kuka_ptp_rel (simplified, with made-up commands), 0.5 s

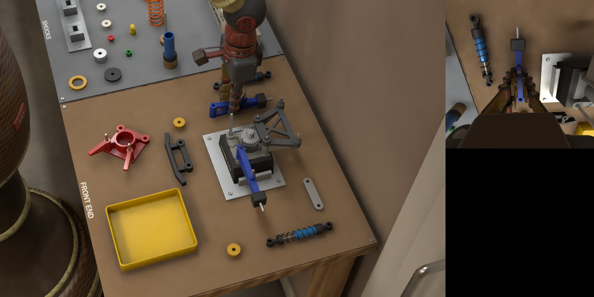R joints -11 37 33 75 -1 37 -15, 639 118 25, -5 -2 -100, 44 -90 -1, 10. Torso joints 340. Camera 738 -822 1191, -7 57 -82, 99 15 2

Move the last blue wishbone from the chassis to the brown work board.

PTP_REL {A1 0.07, A2 -0.07, A3 -0.05, A4 0.01, A5 0.00, A6 0.10, A7 -0.07}
GRIP(26.0)
